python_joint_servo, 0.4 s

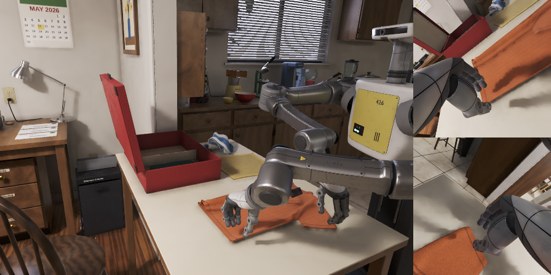R joints 91 11 -87 100 89 -41 -4, 420 268 53, 1 -3 -100, -35 94 -3, 34, tips 14 25 134, 25 76 136, 6 76 135, -11 76 132. L joints 59 62 -57 83 111 -57 -48, 707 298 49, 3 -8 -100, -34 94 -9, 34, tips 14 -26 134, 25 -76 135, 7 -76 135, -11 -76 132. Torso joints 630. Base. Camera 908 941 522, -14 -94 -30, -99 14 3
right.servo_j([1.592, 0.185, -1.517, 1.748, 1.550, -0.720, -0.074])
right.gripper.move(0.034)
right.move_thumb(0.014, 0.025, 0.134)
right.move_index(0.025, 0.076, 0.136)
right.move_middle(0.006, 0.076, 0.135)
right.move_ring(-0.011, 0.076, 0.132)
left.servo_j([1.031, 1.078, -0.987, 1.451, 1.942, -0.992, -0.836])
left.gripper.move(0.034)
left.move_thumb(0.014, -0.026, 0.134)
left.move_index(0.025, -0.076, 0.135)
left.move_middle(0.007, -0.076, 0.135)
left.move_ring(-0.011, -0.076, 0.132)
torso.move(0.630)
base.move(0.000, 0.000, 0.000)

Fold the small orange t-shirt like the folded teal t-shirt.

right.servo_j([1.574, 0.161, -1.557, 1.722, 1.528, -0.685, -0.077])
right.move_thumb(0.015, 0.025, 0.134)
right.move_index(0.025, 0.076, 0.135)
right.move_ring(-0.011, 0.076, 0.131)
left.servo_j([1.023, 1.065, -1.021, 1.433, 1.952, -0.957, -0.866])
left.move_thumb(0.015, -0.025, 0.134)
torso.move(0.628)
